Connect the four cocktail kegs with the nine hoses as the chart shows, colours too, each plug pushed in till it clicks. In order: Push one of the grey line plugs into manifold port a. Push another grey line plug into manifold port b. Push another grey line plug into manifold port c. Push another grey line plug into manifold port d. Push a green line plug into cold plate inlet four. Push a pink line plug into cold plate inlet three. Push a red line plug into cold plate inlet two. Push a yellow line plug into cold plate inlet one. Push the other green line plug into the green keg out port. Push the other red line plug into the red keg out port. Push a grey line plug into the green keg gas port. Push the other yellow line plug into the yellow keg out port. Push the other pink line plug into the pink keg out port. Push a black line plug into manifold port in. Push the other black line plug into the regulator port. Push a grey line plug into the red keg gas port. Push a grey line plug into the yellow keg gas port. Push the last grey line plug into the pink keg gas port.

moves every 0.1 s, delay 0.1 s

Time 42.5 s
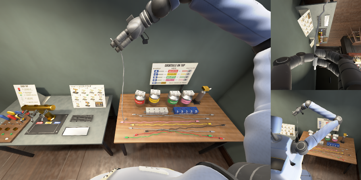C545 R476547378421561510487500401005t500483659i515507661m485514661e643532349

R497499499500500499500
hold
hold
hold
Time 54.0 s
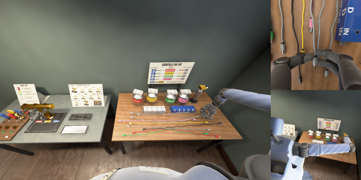C545 R692732384500600500499500600005t500483659i515508662m485514661e686582293

R490497506 B491491500
R489498507t500508496i500491495m500493497 B491491500
R487498507 B491490500
R487498508t500509496i500490494m500492496 B490489500
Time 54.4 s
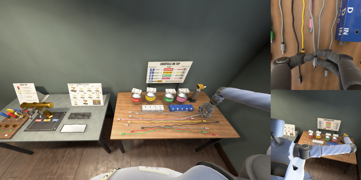C544 R688732388500600500499500600005t500483659i515507662m485514661e685583296

R487498509 B489489500
R487498508t500510495i500489493m500491496 B489489500
R487498508 B489489499
R486498509 B489488499
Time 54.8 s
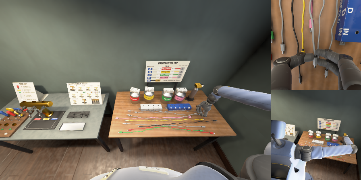C545 R683732391500600500499500600005t500484659i515507662m485514661e683584299

R486497510 B489488500
R486498510t500508496i500491494m500492496 B489488500
R485498509t500506497i500493495m500494497 B488488500
R485497509t500504498i500494496m500496498 B488487500
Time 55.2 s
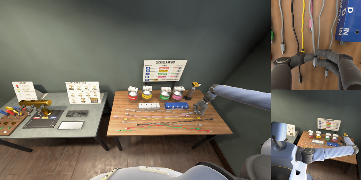C545 R677732396500600500499500600005t500484659i515507662m485514661e681586303

R486497510 B488487500
R486498510 B488488500
R485498510t500506497i500493495m500495497 B488488500
R485497510 B488487500
